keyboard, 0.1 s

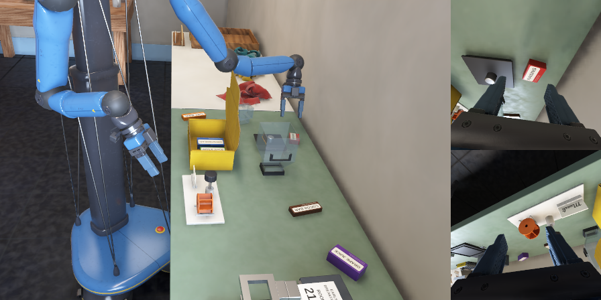R -146 682 961, 55 83 -11, 20 0 98, 66. L 354 736 1487, 1 88 -48, 100 0 2, 66. Base. Camera 837, 5 54 84, 100 -9 0

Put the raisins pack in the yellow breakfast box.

L> d7 f11 s9 i2 e2 x1
